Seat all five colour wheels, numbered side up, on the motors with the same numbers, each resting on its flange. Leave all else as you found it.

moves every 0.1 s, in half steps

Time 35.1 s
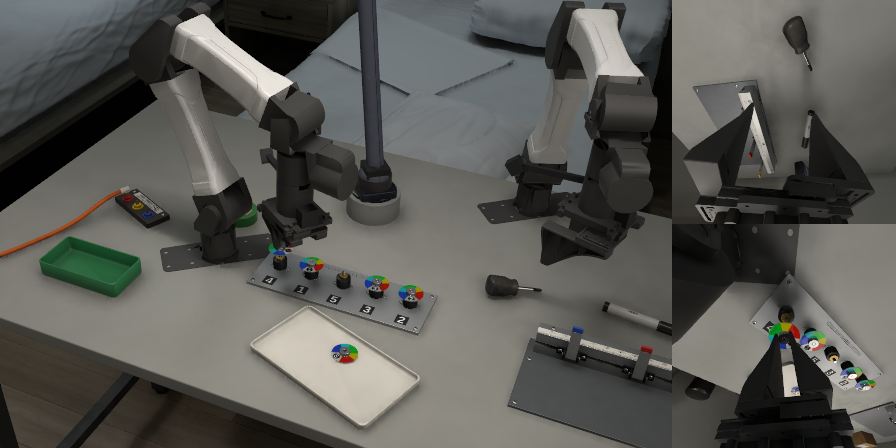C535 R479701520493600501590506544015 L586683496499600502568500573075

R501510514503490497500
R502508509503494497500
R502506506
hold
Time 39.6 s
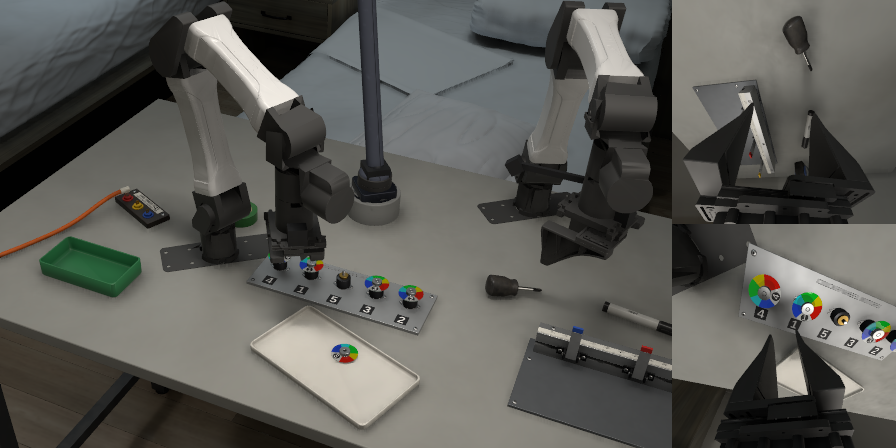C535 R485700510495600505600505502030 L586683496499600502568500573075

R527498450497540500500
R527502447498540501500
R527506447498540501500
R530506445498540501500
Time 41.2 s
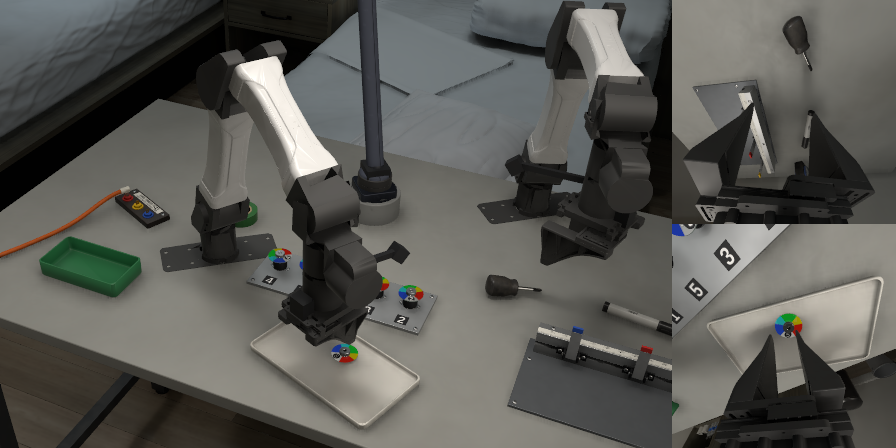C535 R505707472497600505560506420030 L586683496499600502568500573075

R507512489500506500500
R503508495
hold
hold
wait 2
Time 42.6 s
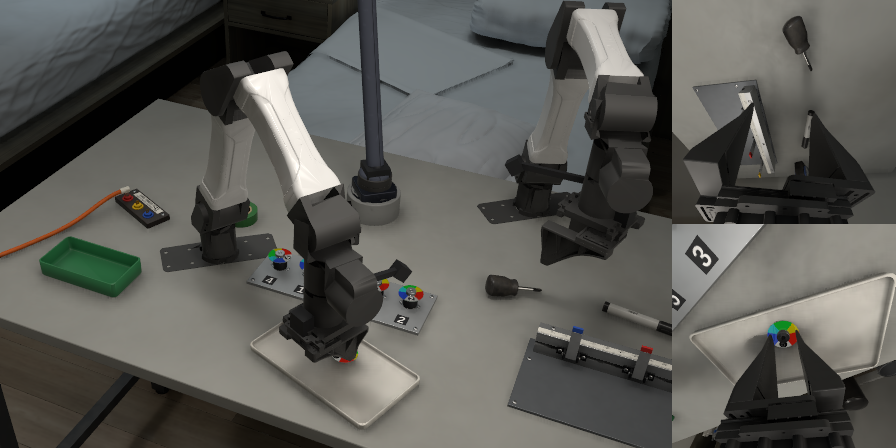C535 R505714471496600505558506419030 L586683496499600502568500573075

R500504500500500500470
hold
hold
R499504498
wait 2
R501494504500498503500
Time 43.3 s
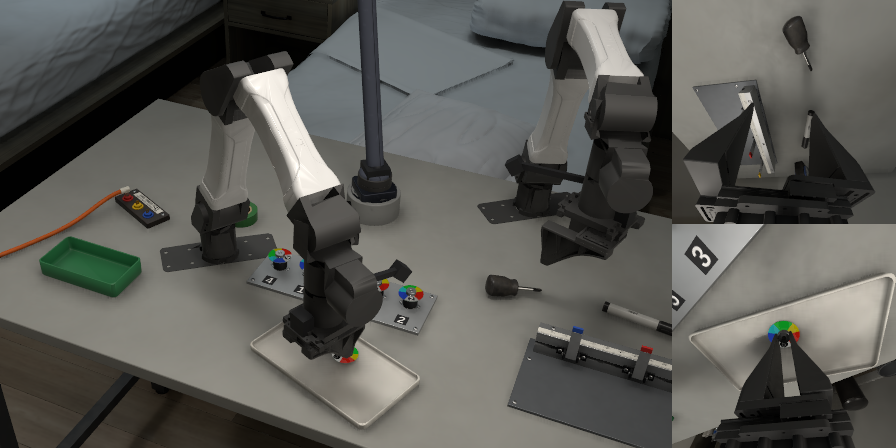C535 R505714471496600505558506419015 L586683496499600502568500573075

R500480513500496503500
R497466528498492501500
R496456542498488501500
R492456560500482503500
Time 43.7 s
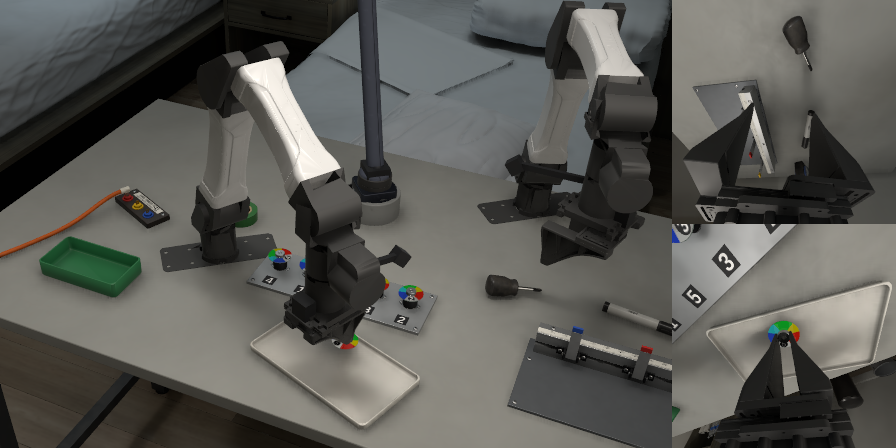C535 R505710474495600504561506421015 L586683496499600502568500573075

R491458577500478503500
R491464587500474503500
R492470592498470504500
R493478590498468504500
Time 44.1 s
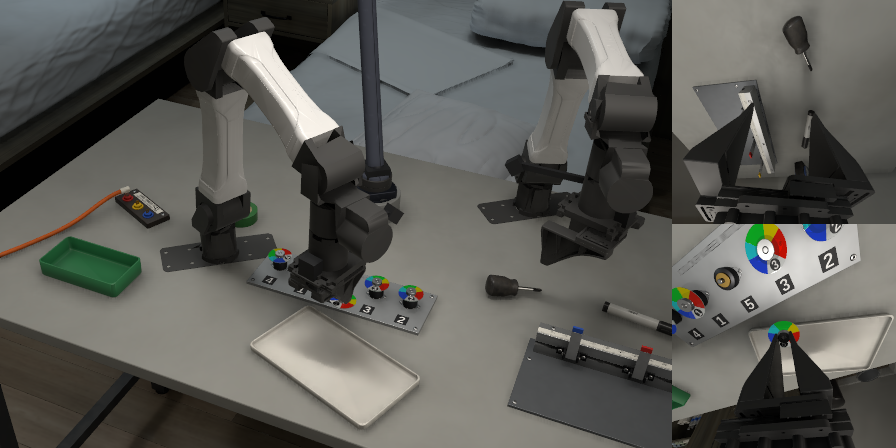C535 R504702490494600502573506432015 L586683496499600502568500573075

R494486587500468503500
R499494578500470500500
R503500567502474499500
R503506552503480497500
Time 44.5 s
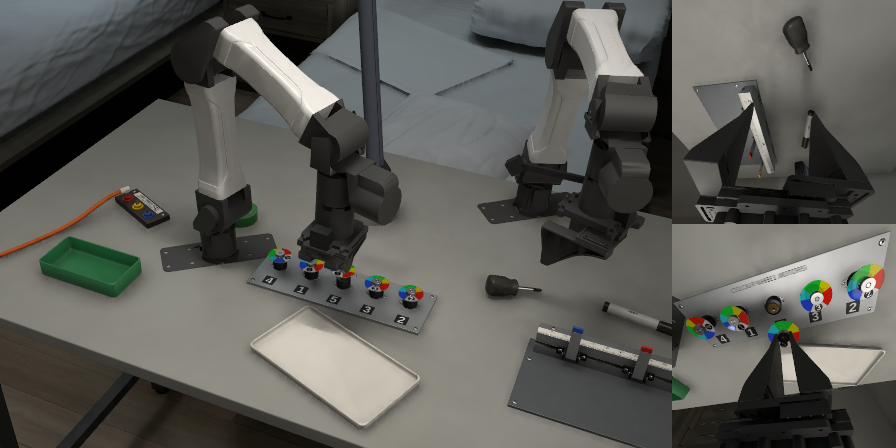C535 R504700505493600501585506447015 L586683496499600502568500573075

R503510536503486497500
R502514522503492497500
R502512512
R502508506502498499500
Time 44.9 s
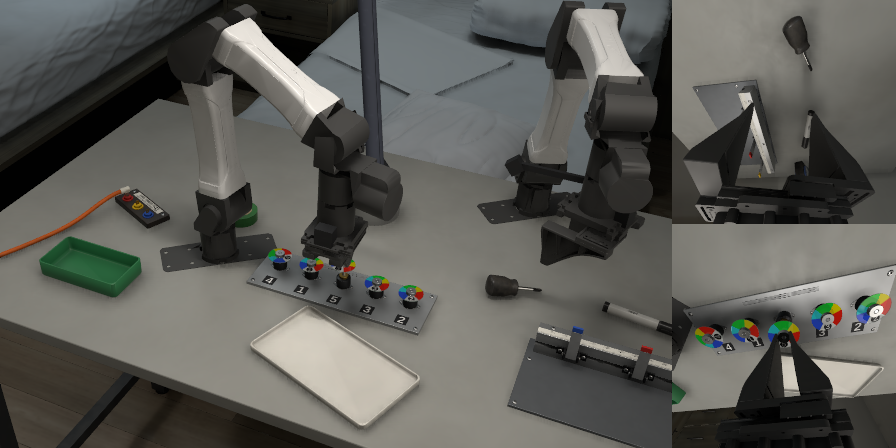C535 R505702510494600502588506453015 L586683496499600502568500573075

R501504502
hold
R501502502
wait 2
R504504502
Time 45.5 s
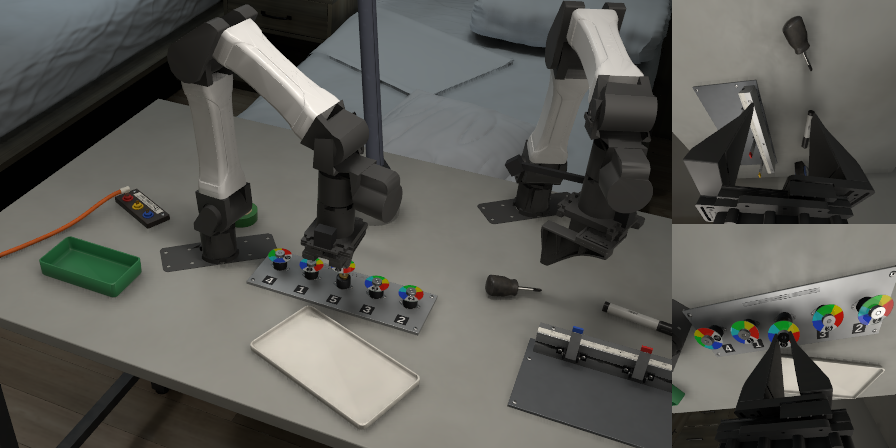C535 R504703510494600502588506453015 L586683496499600502568500573075

R505508503503500497500
R504512505
R504512505
hold
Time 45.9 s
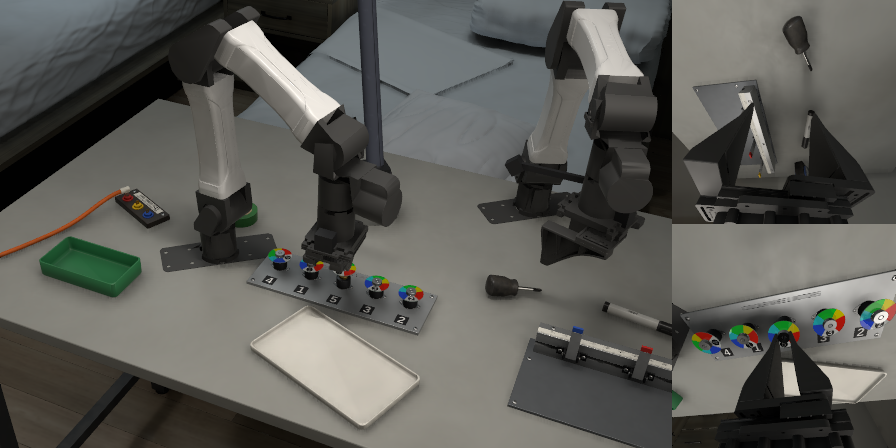C535 R505705510495600503588506453015 L586683496499600502568500573075

hold
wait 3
R504506499
R504512499
R503514500
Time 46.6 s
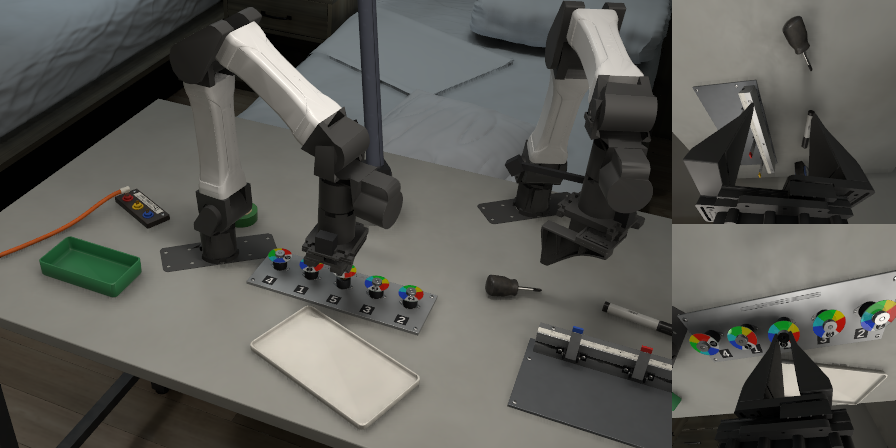C535 R505706510494600503588506453015 L586683496499600502568500573075

R503514500
R501512502
R501508502
R501502502
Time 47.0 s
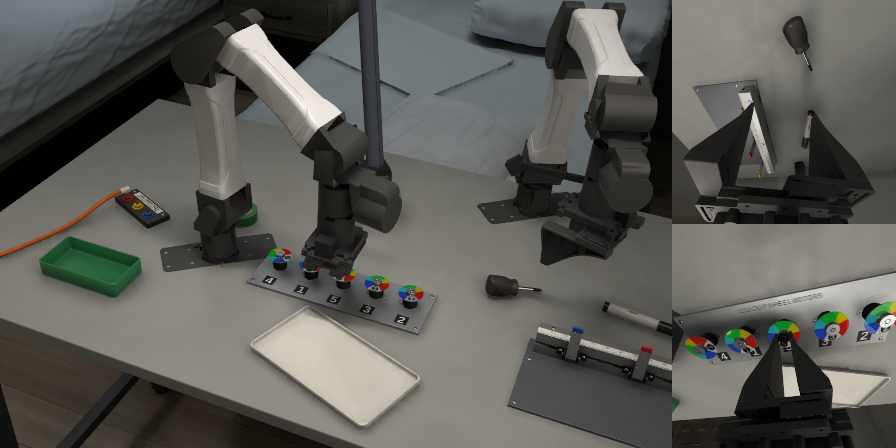C535 R505707510495600503588506453015 L586683496499600502568500573075

R501498502
hold
hold
R501498502499500498515
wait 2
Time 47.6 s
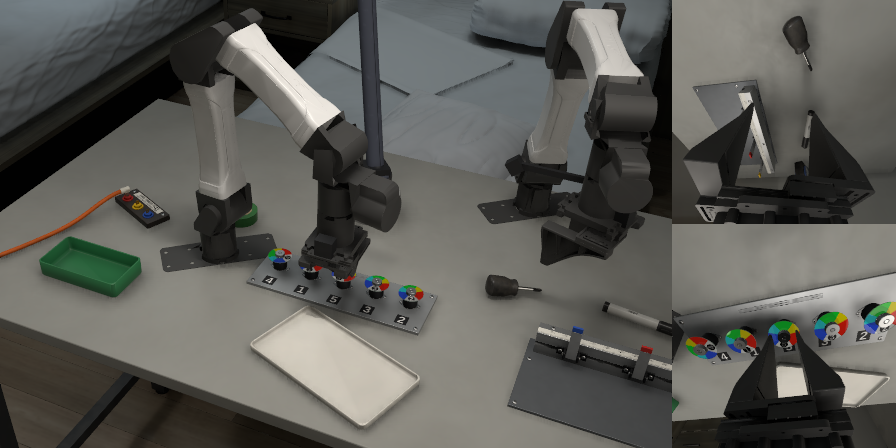C535 R505707510495600503588505453030 L586683496499600502568500573075

R500500500
R500492500
R501480502
R498460504
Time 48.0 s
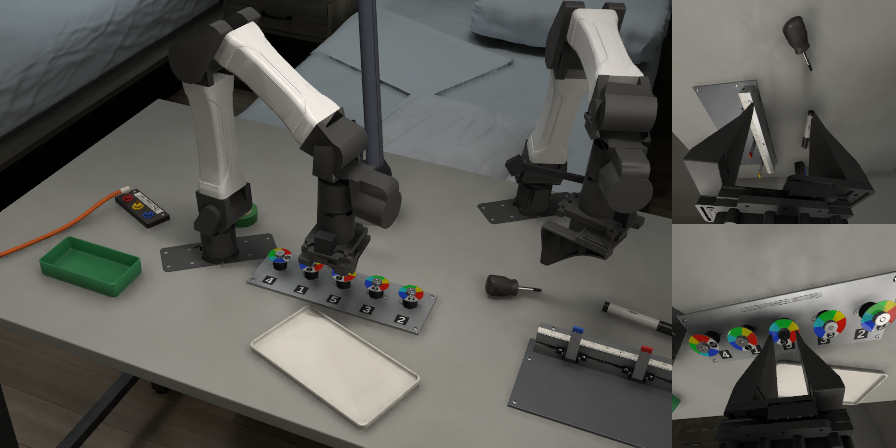C535 R505705511496600503588505453030 L586683496499600502568500573075

R488440507
R473426514
R459420523
R455430524
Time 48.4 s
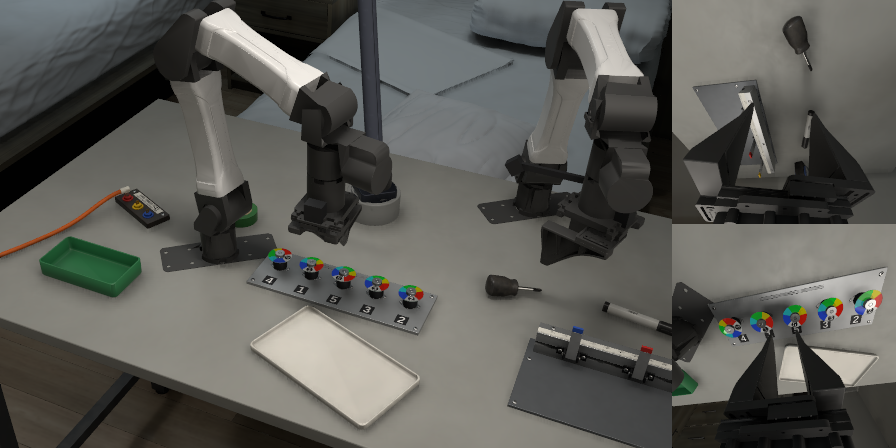C535 R500692513496600503588505453030 L586683496499600502568500573075

R461446519
R472468513
R485484507
hold
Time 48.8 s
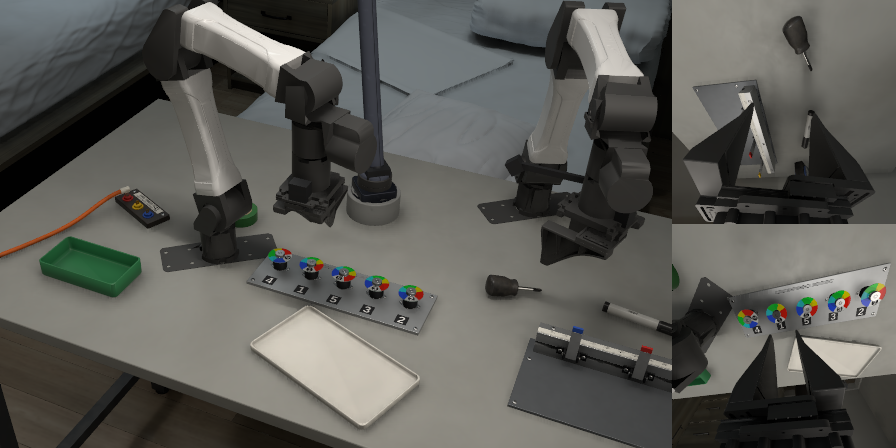C535 R495686515496600503588505453030 L586683496499600502568500573075

hold
hold
hold
hold
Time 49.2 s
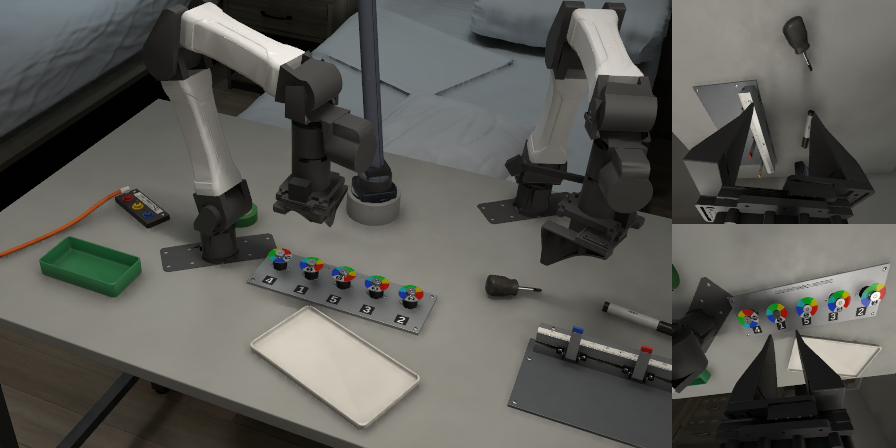C535 R495686515496600503588505452030 L586683496499600502568500573075

hold
hold
hold
hold
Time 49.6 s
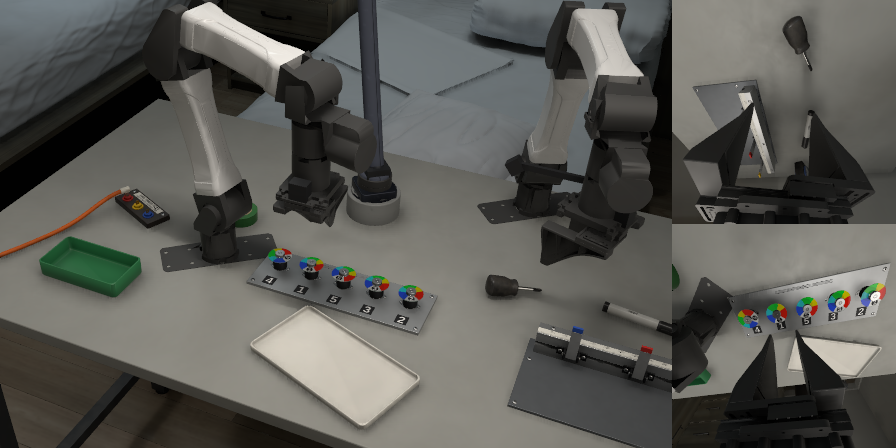C535 R495686515496600503588505452030 L586683496499600502568500573075

done
